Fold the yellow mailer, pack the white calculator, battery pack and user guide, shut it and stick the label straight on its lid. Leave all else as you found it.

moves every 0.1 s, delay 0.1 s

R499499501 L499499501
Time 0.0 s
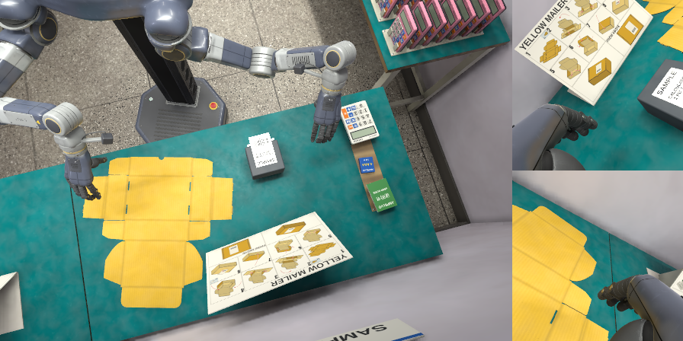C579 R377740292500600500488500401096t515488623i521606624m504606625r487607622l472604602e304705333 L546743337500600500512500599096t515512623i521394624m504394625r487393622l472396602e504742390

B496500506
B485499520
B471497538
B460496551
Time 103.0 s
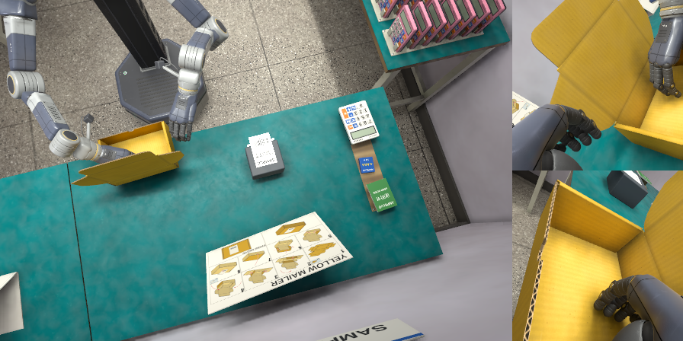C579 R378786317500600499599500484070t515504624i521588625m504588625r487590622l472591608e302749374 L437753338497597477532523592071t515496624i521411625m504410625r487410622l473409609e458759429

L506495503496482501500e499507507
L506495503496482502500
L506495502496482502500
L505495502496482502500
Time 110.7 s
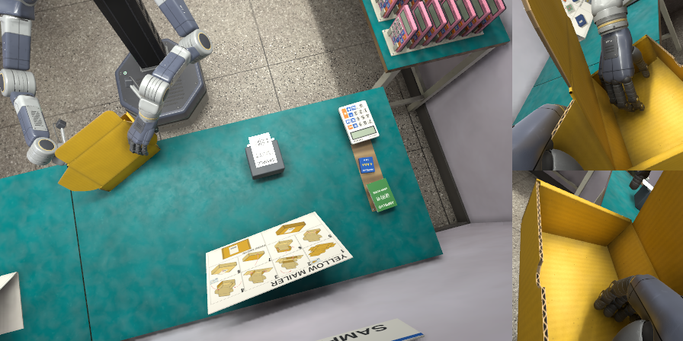C579 R361786317500600499600500506070t515504624i521589625m504588625r487590622l472591608e295748375 L404759329500600495567504575066t516495625i521415626m504413625r487418622l473416609e445750410

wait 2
Rt499502500
Rm500504502 L500500500
hold
Ri499501500m500505502
hold
Rt499503500 Lr500499500l500499500
Lt499505501i500495501m500495501r500493501l500495499
Rm500506502 Lt499513500i500490501m500488500r500486500l500489498
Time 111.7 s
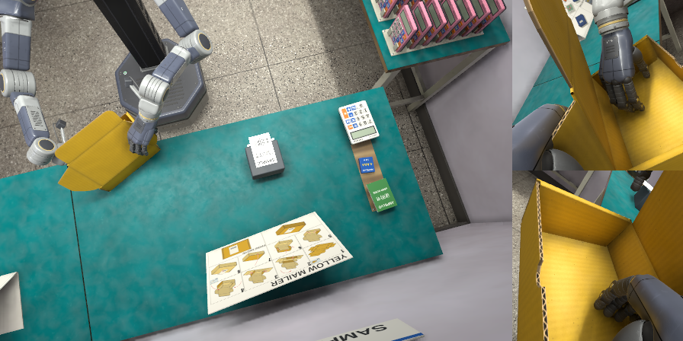C579 R361786317501600499600499507070t515504624i521589625m504588625r487590622l472591608e295749375 L404759329499600496566504575061t516491625i521416626m504414625r487418622l473416609e445750409

Lt499516499i500483499m500485500r500485499l500487496
Lt499513499r500487499l499488495
Rm500506502 Lt499508498m500494500r500492500
Lt499505499
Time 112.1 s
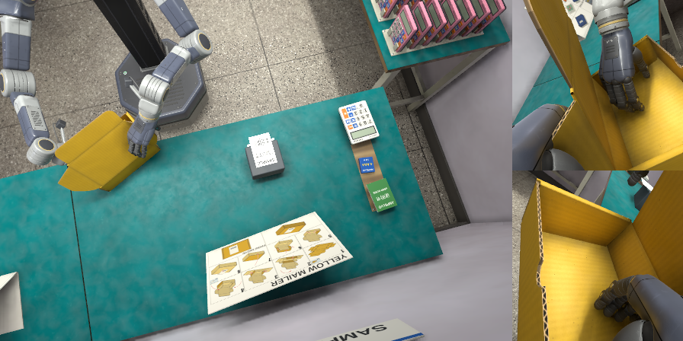C579 R361786317501600499600499506070t515504624i521590625m504589625r487590622l472591608e295749375 L404759329499600496566504575093t515507624i521400625m504400625r487401622l473403606e445750410

hold
Rt498503501m500507502 Lt499500500
Ri500501501 Lt500498500
Lt500497501
Rt498503500m499507502 L502497500t500497500
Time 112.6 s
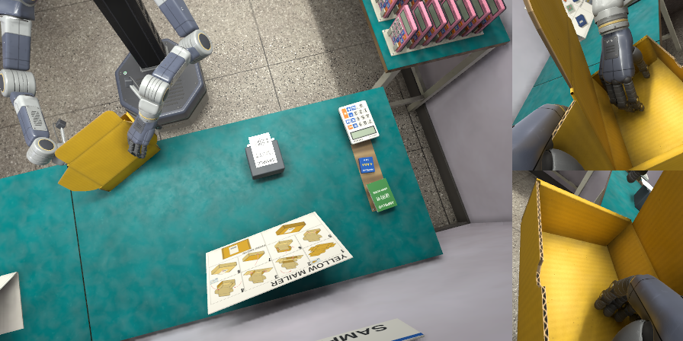C579 R361786317500600499600500506070t515504625i521590626m504589625r487590622l472591608e295749375 L404759329499600496566504575096t515512623i521398625m504398626r487397622l472401605e445750410

L502494501500500500500
Ri501500500 L502490501t499497500
Ri501500499 L502486501t500497501
L502477500t500495501
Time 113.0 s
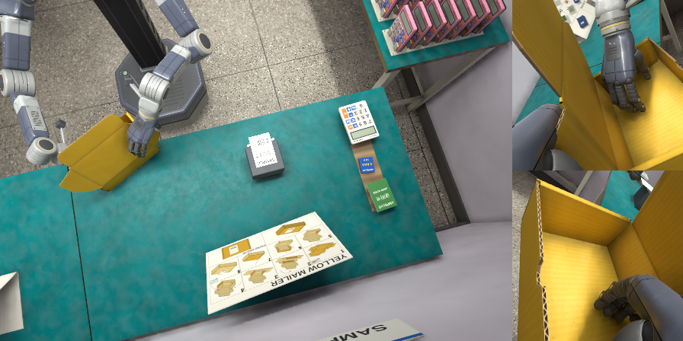C579 R361786317501600499600499506070t515505625i521590626m504589625r487590622l472591608e294749375 L405757329499600495566504575096t515509623i520398625m504398626r487397622l472401605e446749409

Ri501499499 L503470501t500499501i501500500
Rm499508502 L504466502t500501501
Rt499501499i499500500 L507464503t500503500
L512460508
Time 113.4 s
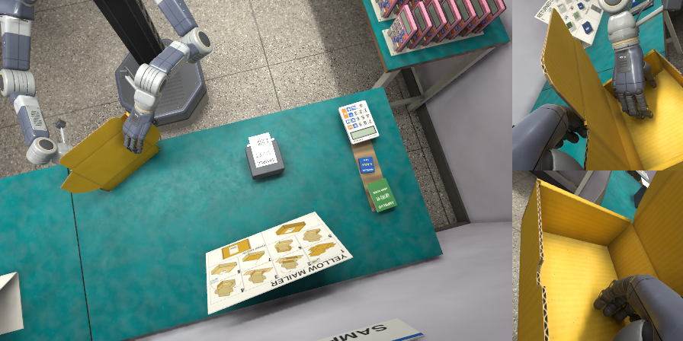C579 R361786317501600499600500506069t515505625i522589625m504589625r487590622l472591608e295749375 L406745330499600495566504575095t515507624i521398625m504397626r487397622l472401605e446742406

Rm499508501 L514462511
Rt499501500 L509478508
hold
Rm499508502
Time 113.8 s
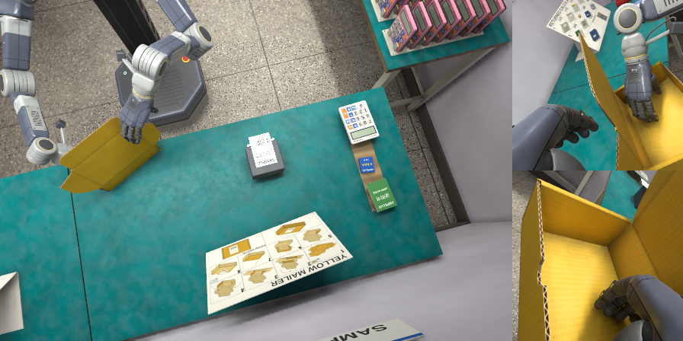C579 R361786317501600499600499506070t514505624i521590625m504589625r487590622l472591608e294749376 L410730333499600495566504575096t515508624i521398625m504397626r487397622l472401605e449734404

hold
Rt499500501i501500500 L505501505t500494500i500507500m500505499r500505500l500506503
Rm499509502 L517501520500498501500t500488500i500513500m500511499r500511500e515509513
Rt500500501 L527501534500496502500t500489500i500507500m500512500r500511500l500505502e523515522
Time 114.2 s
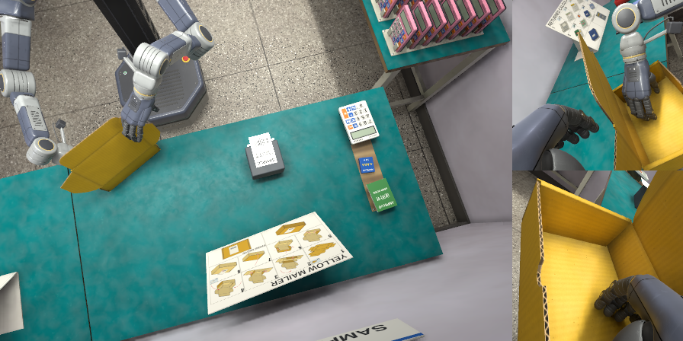C579 R361786317501600499600499506069t514505624i521590625m504589625r487590622l472591608e295749375 L412730335499600495566504575088t515505625i521403625m504400625r487400622l472404607e449734404

L529501542500494502500t500496500i500505500m500506501r500504500l500503501
R499512501m498509502 L521503543500493502500t500498500i500503500r500503500e523518529
L501509540498491503500i500502500m500501500e518521529
Rt500499500m498510502 L483517535497489504500
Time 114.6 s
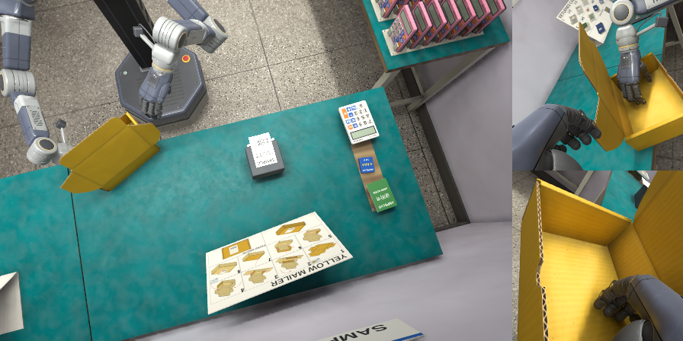C579 R361786317500600499600500507069t515505625i522590625m504589625r487590622l472591608e295749375 L422731353497600494558507581072t515497624i521411625m504409626r487409622l473411609e459742415

L472526527496490504500
L467532519496491503500m500501500
L465535516496492502500
Rm499511501 L465535514495492502500
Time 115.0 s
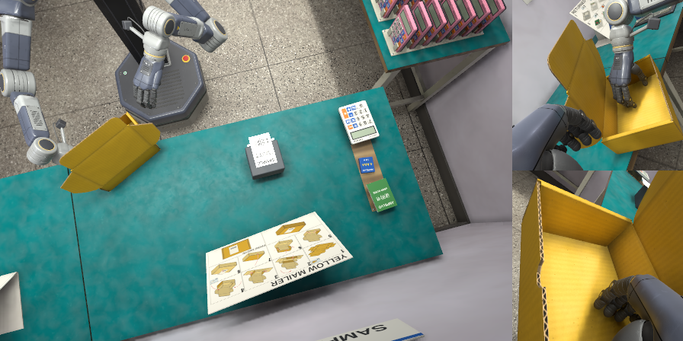C579 R361786317500600499600500507069t514505625i522590625m504588625r487590622l472591608e295749375 L409743364493599486545516588071t515496624i521411625m504410625r487410622l473411609e458757425

Rt501499499 L464534513495491502500
L462532511495491502500
Rt501498499m499511502 L458527508495490502500
Ri499499500 L455522505495489502500
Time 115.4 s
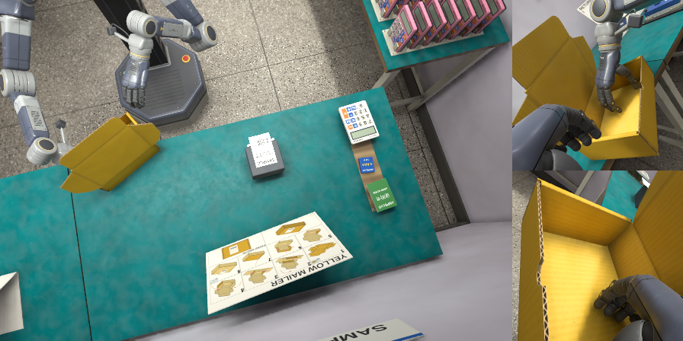C579 R361786317501600499600500507070t515505624i522590625m504589625r487590622l472591608e295749375 L393757369492597477532524592071t515496624i521411625m504411625r487410622l473411609e447772434

L453517500496489501500
L452514496496489500500
Rt501498501m498511502 L452513493496488500500
Ri500500501 L455515492496489501500
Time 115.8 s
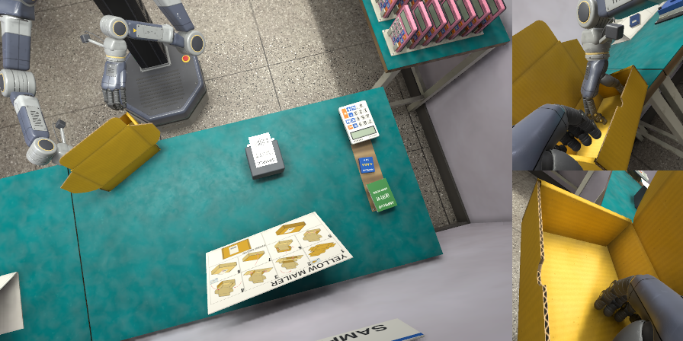C579 R361786317501600499600499507070t515505624i521589625m504589625r487590622l472591608e295749375 L372765369496595470516530594071t515496624i521411625m504411625r487410622l473411609e434777431

L464523493496492501500
R499510502t501497500 L477531494497495501500
R500506502 L493536493
R500503503i501499499 L504532492500499500500
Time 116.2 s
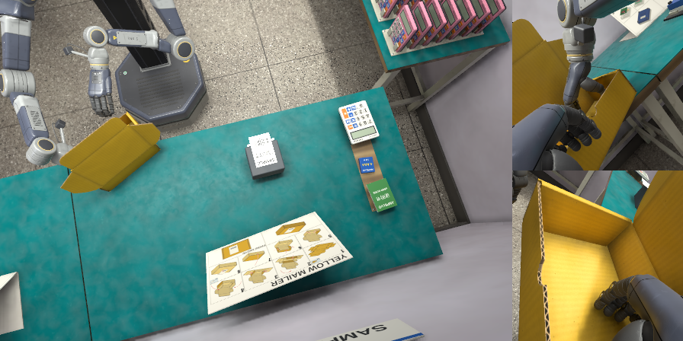C579 R361786317501600499600499507072t515504625i521590626m504590625r487590622l472591608e295749375 L358776366498594466505534594071t515496624i521411625m504411625r487410622l473411609e424778428

R501502503t499500500 L509517492e507504512
R503503502501502502500t499501500 L512504493500501500500e509500506
R508503499501505502500i500501500 L519500493500504500500e513502513
R513503496500507502500t500501500m500505500 L526500493500507500500l498497499e516504521
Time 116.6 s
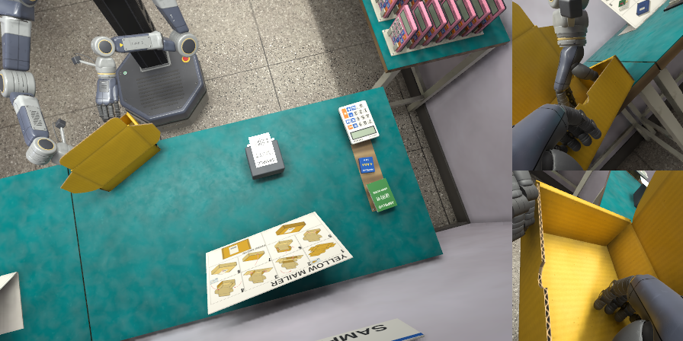C579 R361786317500600500600500504074t515503624i521589625m503595626r487590622l472591608e294749375 L362782362498594466506534594071t515496624i521411625m504411625r487410622l474412610e427780434

R516503495500508502500m501503500 L530500492500508501500l498497499e517504523
R516503495501508502500m501501500 L531500492500508501500
R516503495501508501500m501500500 L530500492500508500500l497493498
R515503494500508501500m501500500 L530500491500508500500l496492498
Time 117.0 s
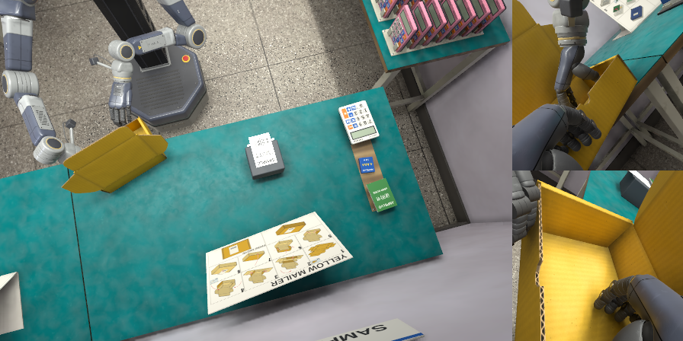C579 R368786314499600500600501493073t515504624i521590625m503594626r487590622l472591608e298748374 L374782359494594466517535592071t515496624i521411625m504411625r487410622l475414610e434782444

R515503495500508501500m501500500 L529500491500508500500l496492497
R515502495500508501500m501500500 L529499491500508500500l497494498
R515502495500508501500m500500501 L529499491500508500500l497494498
R516502496500508501500m500501501 L529499491500508500500
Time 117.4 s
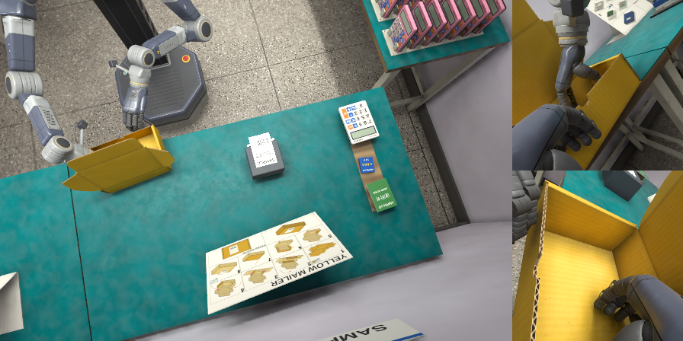C579 R374786311499600500598501481072t515504624i521590625m504591625r487590622l472591608e302747374 L386783355490594467528534590071t515496624i521411625m504411625r487410622l472409609e440781449

R516502496501508501500m500501501 L528499490500508500500e526486499
R516502496501508501500 L527499490500508500500l499497499e527484498
R516502496500508501500 L527500490500508500500l500498499
R515502495500508501500 L527500489500507500500l500499499
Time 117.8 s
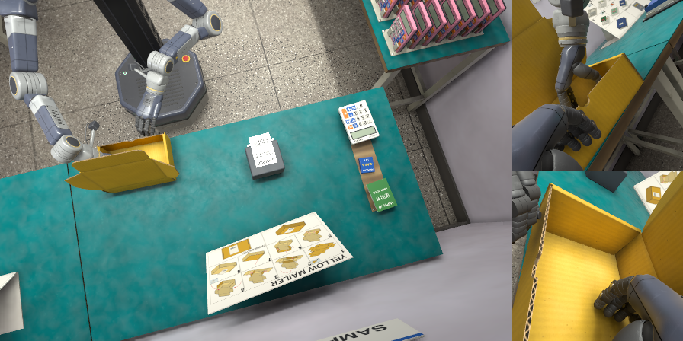C579 R381786309499600500595501470071t515504624i521590625m504589625r487590622l472591608e306746372 L398782350486594469539534586071t515496624i521411625m504411625r487410622l471406608e451776450

R515502495501508501500m501503500 L527500489500507500500
R513502496501507501500 L523500491500507500500l499502501
R508502498 L513500495l499500500
R502502501 Ll499500500
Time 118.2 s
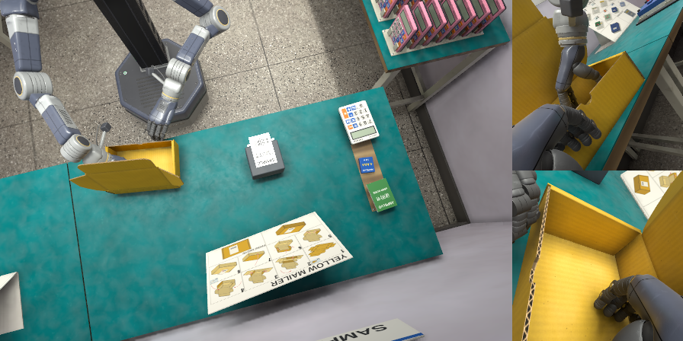C579 R387786306499600500592501460071t515504624i521590625m504589625r487590622l472591608e311744372 L409782346483594470547535581071t515496624i521411625m504411625r487410622l472407608e459770449

R499502502500501500500 Ll500501500
Rm500502501 Ll499497499
Ll501501501
hold
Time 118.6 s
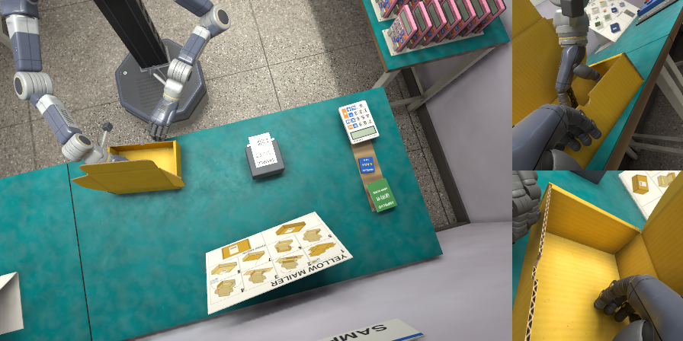C579 R387786306499600500591501459072t515504624i521590625m505591625r487590622l472591608e312744372 L409782346483594470547534581071t515496624i521411625m504411625r487410622l471406607e459769449

Rm500500501 L499499500l501503501
L498499501
Rm499499501 L498499502
L499499502
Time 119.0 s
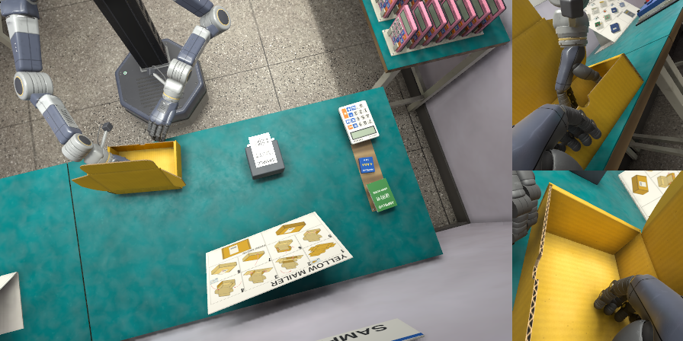C579 R387786306499600500591500459072t515504624i521590625m504591625r487590622l472591608e312744372 L408782346483594470547534581071t515496624i521411625m504411625r487410622l473409608e459769449

hold
Rm500499500
Rm500498500
R498504501 L503488503
R498506501 L509467507
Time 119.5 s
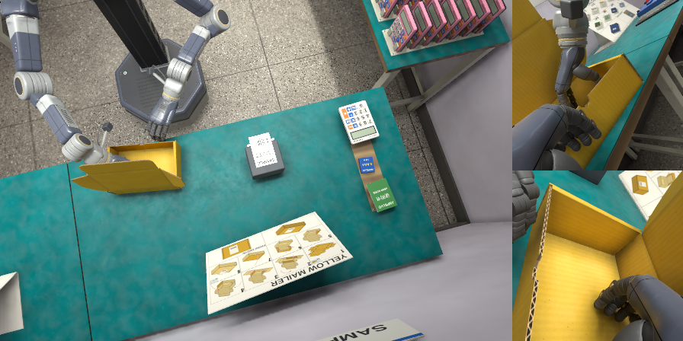C579 R387786306499600500591500459071t515504624i521590625m504590625r487590622l472591608e312744372 L408782347483594470547534581071t515496624i521411625m504411625r487410622l473409608e459769449

R498508501 L519459505502498502500e518480494
R498510501 L529467499506494507500e517479494
R498511501 L534479492508491510500e512484494
Rt500501500m500500501 L532487489508490512500e508489494
